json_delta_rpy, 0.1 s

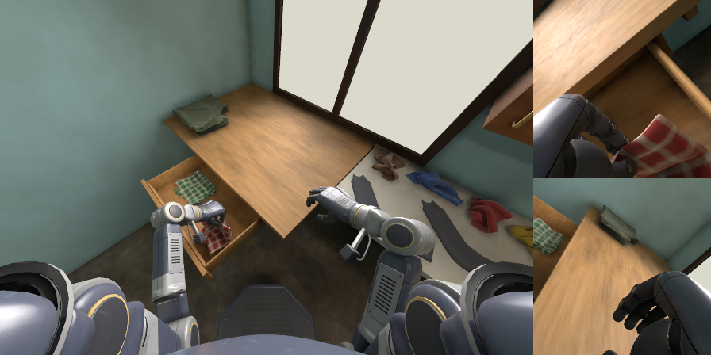R 361 -148 923, 28 19 -94, 77 54 34, 31, tips 15 24 124, 21 70 125, 4 70 125, -13 70 121, -28 72 109. L 409 192 728, 2 -2 -100, -71 71 -2, 0, tips 15 -38 124, 21 -52 126, 8 -53 126, -13 -48 122, -28 -49 109. Base. Head 0 52. Camera 107 0 1408, 62 0 -79, 0 -100 0

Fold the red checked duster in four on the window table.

{"left": {"position": {"x": 3.5, "y": -4.1, "z": -6.6}, "rotation": {"roll": 0.0, "pitch": 0.3, "yaw": 0.0}}}
